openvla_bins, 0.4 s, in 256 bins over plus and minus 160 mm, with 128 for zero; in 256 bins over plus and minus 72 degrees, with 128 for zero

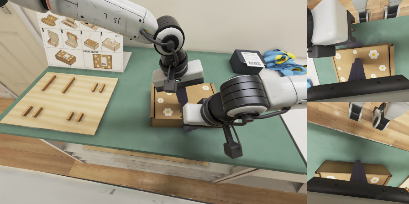R 120 92 464, -13 39 91, -99 -8 -11, 0. L 111 11 468, 32 58 75, -95 17 27, 0. Base. Head 9 53. Camera 1234, 0 -61 -79

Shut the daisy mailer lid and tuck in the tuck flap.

128 126 129 128 128 128 0 128 128 128 128 128 128 0 128 128 128 128 128
